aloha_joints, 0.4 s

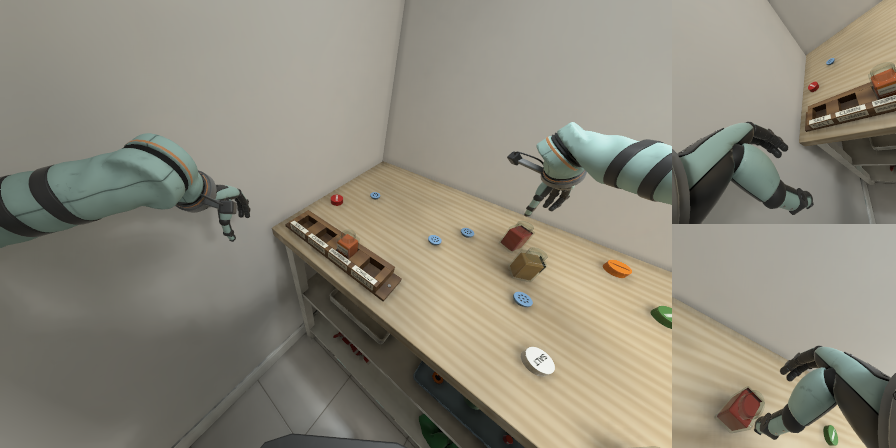R joints 96 71 -92 70 -139 93 -119, 625 -468 141, 0 0 -100, 43 -91 0, 60, tips 13 3 105, 18 75 106, 3 76 105. L joints 76 80 -51 126 96 -95 93, 488 234 179, 0 0 -100, -100 1 0, 57, tips 13 -5 105, 18 -74 106, 3 -74 105. Torso joints 226. Base. Camera 159 5 495, 73 5 -68, 6 -100 -1
[1.320, 1.404, -0.893, 2.191, 1.669, -1.650, 1.629, 0.70, 0.013, -0.005, 0.105, 0.018, -0.074, 0.106, 0.003, -0.074, 0.105, 1.683, 1.231, -1.607, 1.217, -2.426, 1.625, -2.073, 0.74, 0.013, 0.003, 0.105, 0.018, 0.075, 0.106, 0.003, 0.076, 0.105, 0.226, 0.000, 0.000, 0.000]

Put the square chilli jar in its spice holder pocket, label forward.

[1.320, 1.403, -0.894, 2.190, 1.669, -1.650, 1.628, 0.70, 0.013, -0.005, 0.105, 0.018, -0.074, 0.105, 0.003, -0.075, 0.105, 1.641, 1.179, -1.602, 1.178, -2.428, 1.584, -2.037, 0.74, 0.013, 0.003, 0.105, 0.018, 0.076, 0.106, 0.003, 0.075, 0.105, 0.226, 0.000, 0.000, 0.000]
